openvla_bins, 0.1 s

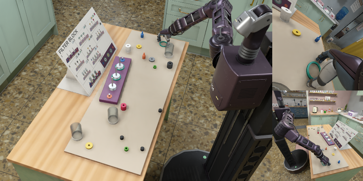R 167 -293 1831, -3 68 74, -64 -58 50, 61, tips 12 2 105, 20 76 106, 5 76 105, -8 34 55, -18 33 50. Base. Camera 1168, 4 -68 -74

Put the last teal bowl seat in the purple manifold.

128 128 128 128 128 128 190 128 130 128 128 126 128 128 126 128 128 128 128 128 128 128 128 128 128
